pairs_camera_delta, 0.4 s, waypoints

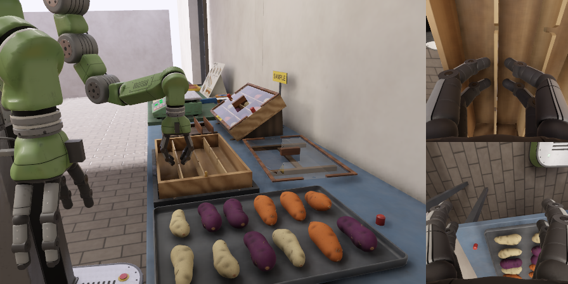R -235 128 457, 4 95 31, -8 -30 95, 126, tips 18 -74 147, 18 74 147, -18 74 147, -18 -74 147. L -119 56 984, 0 95 31, 98 -6 19, 19, tips 19 18 147, 18 -18 147, -18 -17 146, -18 17 147. Base. Camera 398, -4 -95 -31

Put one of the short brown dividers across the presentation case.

R: position x=+0 y=+0 z=+0 rotation rx=+0.0 ry=+0.0 rz=-0.1 index index_x=+0 index_y=+0 index_z=+0 middle middle_x=+0 middle_y=+0 middle_z=+0 ring ring_x=+0 ring_y=+0 ring_z=+0 | L: position x=+1 y=-59 z=+10 grip=+5 thumb thumb_x=+0 thumb_y=+2 thumb_z=+0 index index_x=+0 index_y=-3 index_z=+0 middle middle_x=+0 middle_y=-3 middle_z=+0 ring ring_x=+0 ring_y=+3 ring_z=+0 | base forward=+0 left=+0 turn_left=+0.0
